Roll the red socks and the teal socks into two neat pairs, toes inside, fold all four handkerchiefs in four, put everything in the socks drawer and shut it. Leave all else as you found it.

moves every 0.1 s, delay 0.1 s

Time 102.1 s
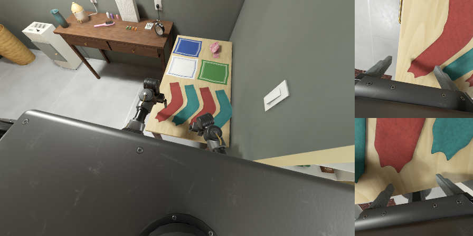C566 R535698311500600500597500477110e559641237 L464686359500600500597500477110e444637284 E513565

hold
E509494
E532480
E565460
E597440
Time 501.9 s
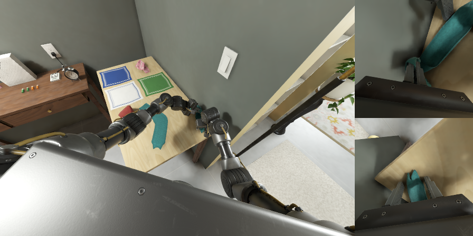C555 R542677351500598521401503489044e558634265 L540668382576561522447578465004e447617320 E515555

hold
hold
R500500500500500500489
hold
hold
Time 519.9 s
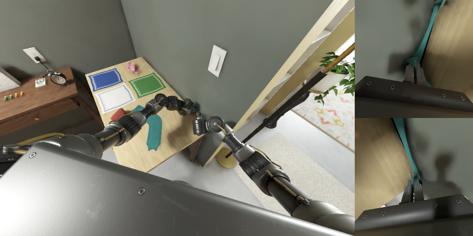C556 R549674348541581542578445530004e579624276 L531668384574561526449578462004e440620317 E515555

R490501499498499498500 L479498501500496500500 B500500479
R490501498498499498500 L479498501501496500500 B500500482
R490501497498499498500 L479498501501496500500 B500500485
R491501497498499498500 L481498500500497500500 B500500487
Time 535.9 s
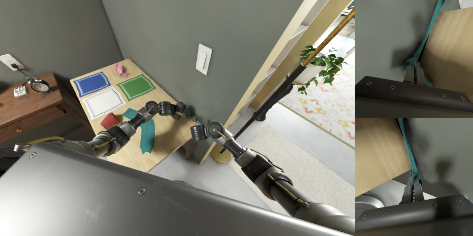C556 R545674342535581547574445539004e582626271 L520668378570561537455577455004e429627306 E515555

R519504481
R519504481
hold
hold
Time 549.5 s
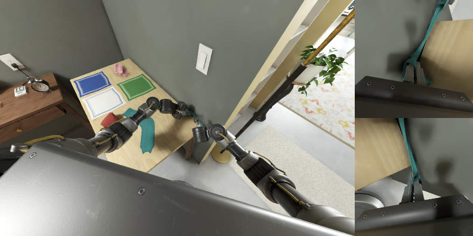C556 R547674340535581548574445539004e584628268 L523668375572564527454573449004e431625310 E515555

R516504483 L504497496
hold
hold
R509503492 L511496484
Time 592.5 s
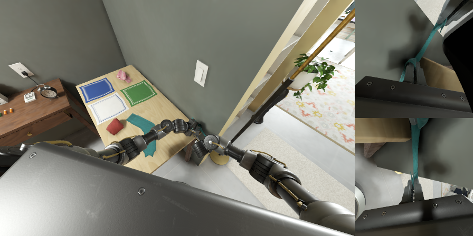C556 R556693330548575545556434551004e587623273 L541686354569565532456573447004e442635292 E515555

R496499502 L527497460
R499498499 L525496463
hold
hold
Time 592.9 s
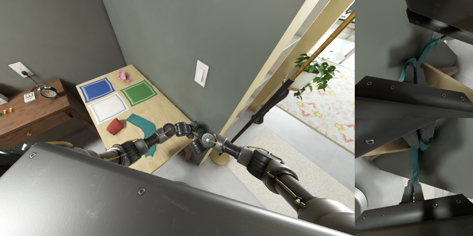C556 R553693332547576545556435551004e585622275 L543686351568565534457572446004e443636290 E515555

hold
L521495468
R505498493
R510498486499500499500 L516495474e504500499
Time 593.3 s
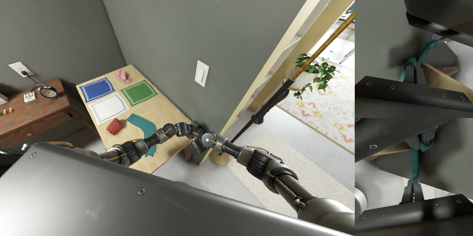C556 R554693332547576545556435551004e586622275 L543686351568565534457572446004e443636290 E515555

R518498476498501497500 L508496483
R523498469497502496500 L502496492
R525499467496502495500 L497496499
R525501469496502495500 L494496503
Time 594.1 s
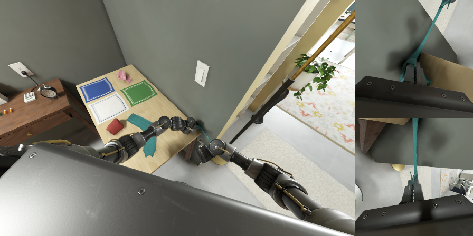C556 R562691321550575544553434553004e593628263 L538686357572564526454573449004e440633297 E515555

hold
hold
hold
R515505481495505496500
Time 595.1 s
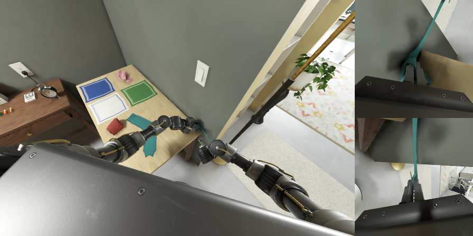C556 R563691320551575543553434553004e593629262 L537686358572564526454573449004e440633297 E515555

L504495493
L503496494
hold
L503497495
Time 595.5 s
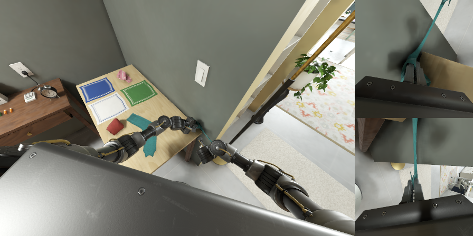C556 R563691320551575543553434553004e593629262 L537685357572564527454573449004e440633297 E515555

hold
R515506482 L504497494
R509506489496504498500 L511497486
R502506498498503499500 L518497476
R497505504499502500500 L523497469
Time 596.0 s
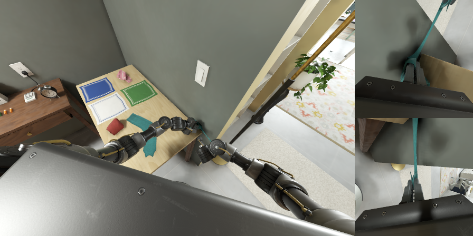C556 R561692323550575544554434552004e592627265 L540685355572564527454573449004e441634295 E515555

R493504507500501502500 L525497466
R491502508500500502500 L526497464
R493501507501500502500 L527497461
R496500502501500502500 L527495460
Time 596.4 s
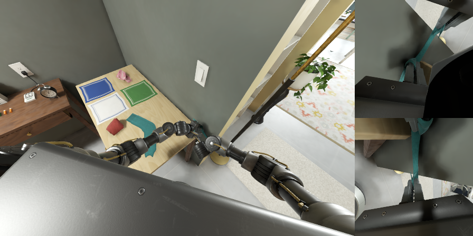C556 R557693328548576545556434551004e589624271 L544686350569565532456572447004e443637289 E515555

R499498499 L525495462
R501498497
hold
hold
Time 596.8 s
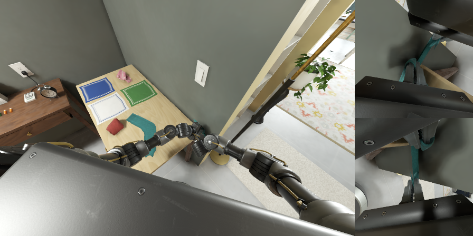C556 R555693330547576545557435551004e588623273 L545686348568565534457572446004e444637288 E515555

R504498493 L521495467
hold
R508498489 L518495471
R515498479498501498500 L511495480
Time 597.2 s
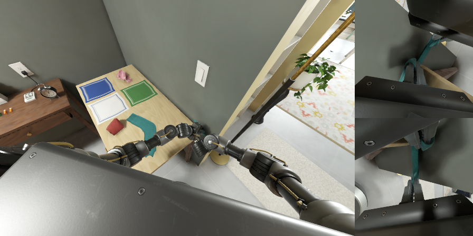C556 R556693329547576545557435551004e589623272 L545686349568565533457572446004e444637288 E515555

R522498470497502496500 L504495489
R525499467496502495500 L498496496
R525500468496502494500e504517470 L495496502
R523502471495503494500e501517471 L493497505
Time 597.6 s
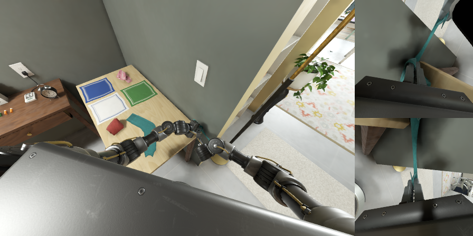C556 R561692322549575544555434552004e592628265 L541685353571564529454573449004e441635294 E515555

R523504472e500516471 L493497505
R522505474495504495500e499514474 L496496503
R519505476495504495500e497512478 L499496500
hold
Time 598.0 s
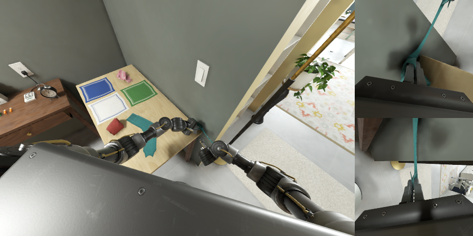C556 R564691318550575543553434553004e594629260 L539685355572564526454573449004e440634296 E515555

L502498497
hold
R516506482 L504497496
R515506482 L505497494
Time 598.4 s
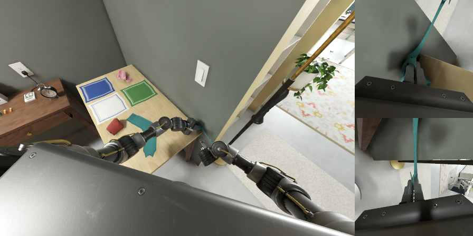C556 R565691318551575543553433553004e595630260 L539685356572564526454573449004e440634296 E515555

R509506489497504498500 L511497486
R502506498498504500500 L518497476
R497505504499503501500 L523497470
R493504508500501502500 L524497468
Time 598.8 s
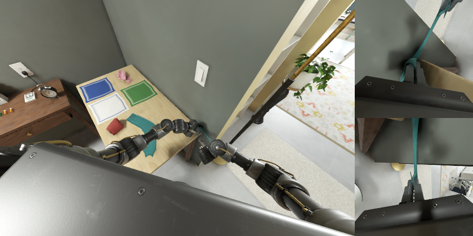C556 R562692322549575544554434551004e593627265 L542685351571565529455573448004e442635293 E515555

R492503508500500502500 L524497466
R493501507500500502500 L525497463e511506485
R495499503 L525496462
R498498499501499501500 L524496463
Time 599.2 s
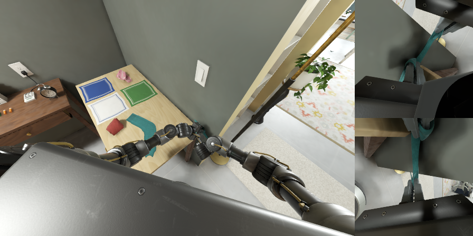C556 R558693327547576545556435551004e590624270 L546686347568565533456572447004e445637287 E515555

R501498496 L522495466
hold
hold
R503499494500500500500 L520495468
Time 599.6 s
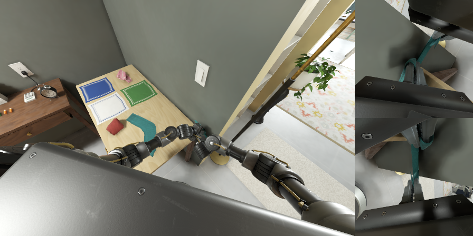C556 R557693327546576546556435551004e590623271 L546686346568565533457572446004e445638287 E515555

hold
R508498489499500499500 L517495473
R515498479498501497500 L510495481
R522499470497502496500 L503495490
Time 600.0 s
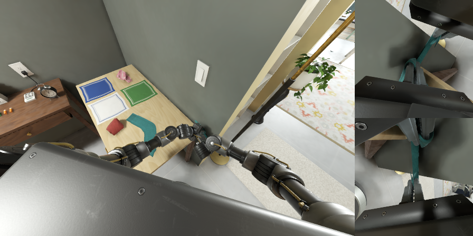C556 R559693325548576545556435551004e591625268 L545686347569565532456573447004e444637288 E515555

R525499467496502495500 L498495497
R525500468496502495500 L494496503
R524502470495503495500 L493497506
R524504472495504494500 L493497506
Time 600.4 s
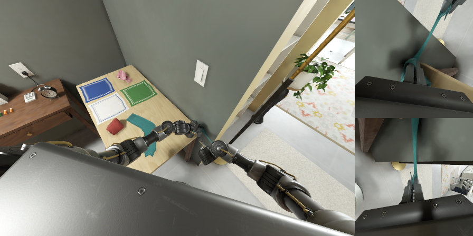C556 R565691318549575544554434552004e596629260 L542685352572564527454573449004e442635294 E515555

R522505473 L495498503
R519505476495505495500 L498497501
hold
R509504488
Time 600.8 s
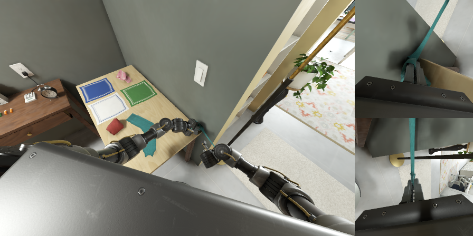C555 R567692315553574541554433552004e595631257 L539685355572564527454573450004e440634297 E515555

hold
hold
hold
hold
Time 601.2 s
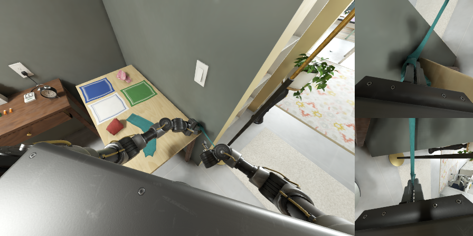C556 R568692314553574541554433552004e595631256 L539685354572564527454573449004e440634296 E515555

L501498498
L500499499
hold
L502499497
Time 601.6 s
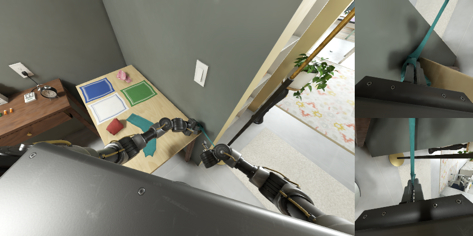C556 R568692314553574541554433552004e596631256 L539685355572564527454573449004e440634296 E515555

hold
hold
hold
hold
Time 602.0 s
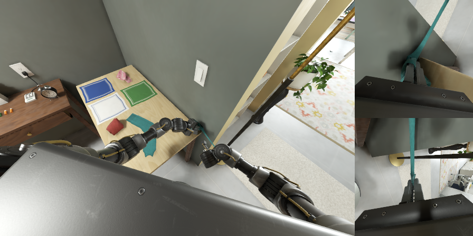C556 R568692314553574541554433552004e595631256 L539685355572564527454573449004e440634296 E515555

Re505502492
Re510499493
Re511498493
Re510499493
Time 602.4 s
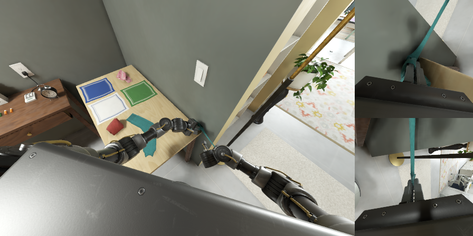C556 R568692314553574541554433552004e599630257 L539685355572564527454573449004e440634296 E515555

hold
R507502490e506500494 L501498499
R500500497 L498498502
R493498503 L495498505
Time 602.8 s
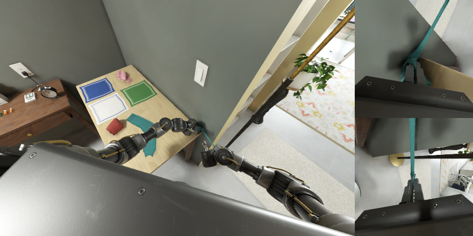C556 R567692316553574540554434552004e601628258 L539685356572564527454573449004e440634297 E515555

R488497507 L493498507
R486496508497501500500 L492498507
R485491504498500507500 L494499505
R485487499498500514500 L496500503
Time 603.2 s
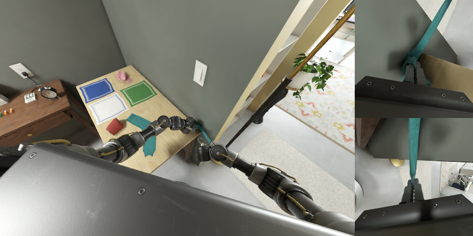C555 R560689320551577538556437553004e594630260 L536685359572564527454573450004e438633299 E515555

R486484496499500518500 L498499502
R486483496499500518500 L499499501
R485483496500500518500 L498499501
R485483497500500518500 L498499502
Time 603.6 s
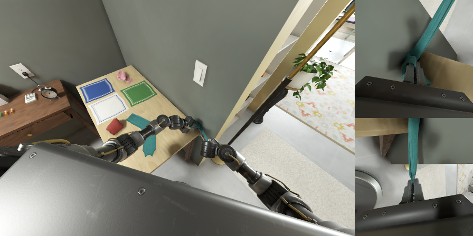C555 R553683320529588537572454553004e591637247 L534685360572564527454573450004e437633300 E515555

R484481497500500519500 L498499502
R485481497499500519500 L499499501
R485481497500500518500 L499499500
R488483496500500516500 L499499501
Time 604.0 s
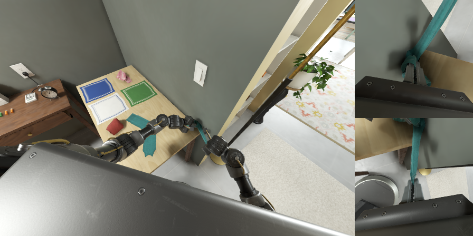C555 R547675320503593537582476553004e569644231 L534685361572564527454573450004e437633301 E515555

R494490496500500509500
L500500500
hold
R502499498
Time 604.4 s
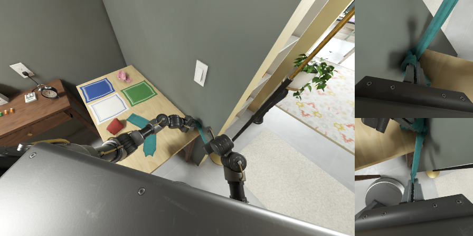C555 R545673319496593537584483552004e558645227 L534685361572564527454573450004e437632301 E515555

hold
hold
L499500499
L499501500
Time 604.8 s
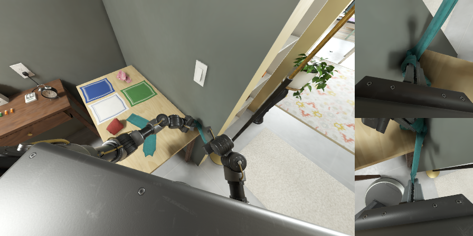C555 R545673319496593537584483552004e558645227 L534685361572564527454573450004e437632301 E515555

L498501501
L498500501
hold
hold
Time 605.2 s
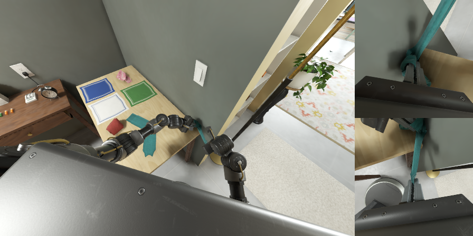C555 R545673319496593537584483552004e558645228 L533685361572564527454573450004e436632301 E515555

L500500500
hold
R501499498499506503500
R500499498499522509500
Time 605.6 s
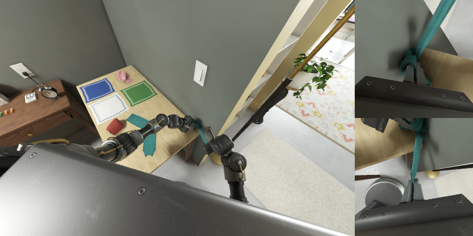C555 R545673319496593537586484549004e557645227 L533685361572564527454573450004e436632301 E515555

R500499497498536515500
R500499498498543517500
R500499498498544518500
R501499498498544517500
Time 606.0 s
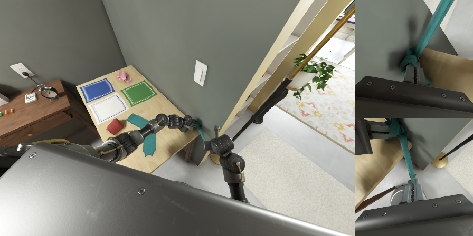C555 R545673319496593537600507494004e561645226 L533685361572564527454573450004e436632301 E515555

R501499498498544518500
R500498498498544518500
R500498497498544518500
R501498498498544518500
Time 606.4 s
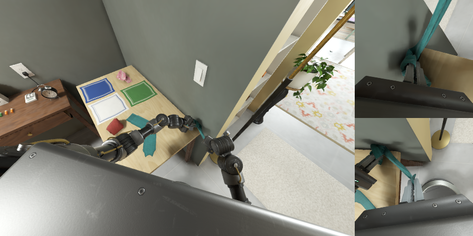C555 R545673319495593537578527443004e563645226 L533685361572564527454573450004e436632301 E515555

R501499498498544518500
R501499498497545518500
R501499497497544517500
R501499497497544517500
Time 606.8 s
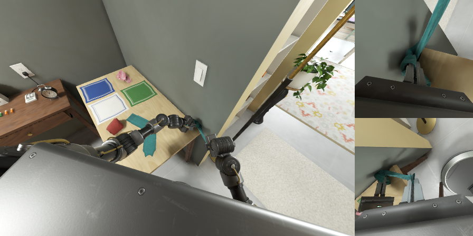C555 R545673319495592538511538408004e568645227 L533685361572564527454573450004e436632301 E515555

R501499497498544517500
R501499497498544517500e508499503 L500499499
R501498497498545518500
R501498497497544518500
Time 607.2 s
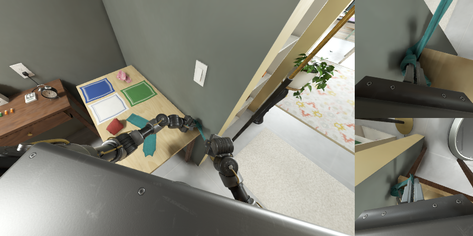C555 R545673319496592539445530422004e572644228 L533685361572564527454573450004e436632301 E515555

R501499497497544518500
R501499497497544517500
R501499497498538514500
R501499497498521508500
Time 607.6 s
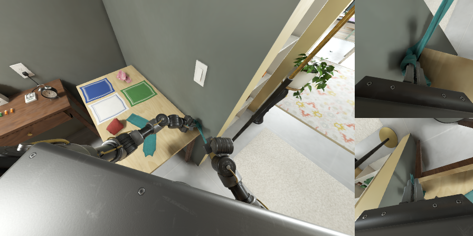C555 R545673319497592539405510469004e576644231 L533685361572564527454573450004e436632301 E515555

hold
R500499497499501501500
R501499497
hold
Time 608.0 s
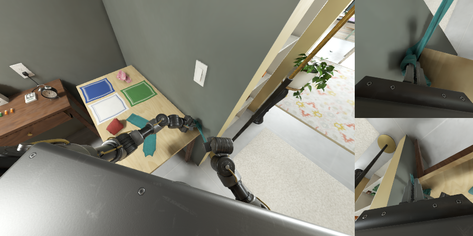C555 R545673319496592539403506475004e575644231 L533685361572564527454573450004e437632301 E515555

R501500496
R501514494495501499500
R502533492490503500500
R501544491488504500500
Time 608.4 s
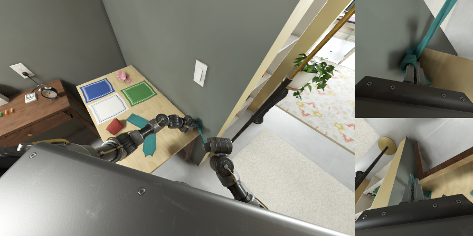C555 R545679318497594533403505477004e570644230 L533685361572564527454573450004e436632301 E515555

R500548490487504500500
R501548493487504499500
R501548498488503499500
R501548501488503499500
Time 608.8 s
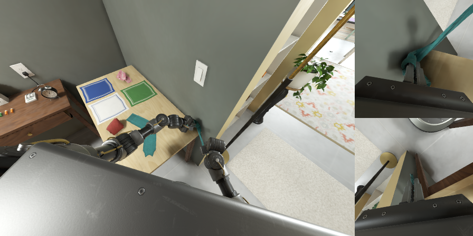C555 R545699317498599517402501482004e558644233 L533685361572564527454573450004e436632301 E515555

R500547500488503498500
R501535494491502499500
R502518487
R504510482
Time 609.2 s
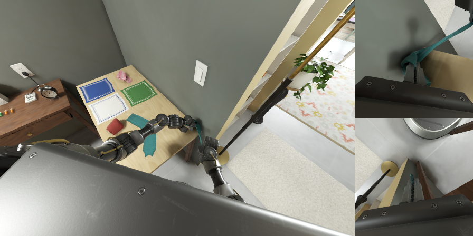C555 R545711317499600508401500485004e552642238 L533685361572564527454573449004e437632300 E515555

R504509480
R504509483
hold
R502508488
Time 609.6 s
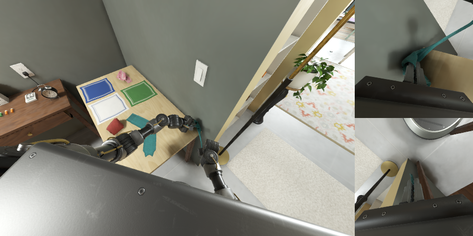C555 R546712316499600510401501485004e551643236 L533685361572564527454573450004e437632301 E515555

hold
hold
hold
hold
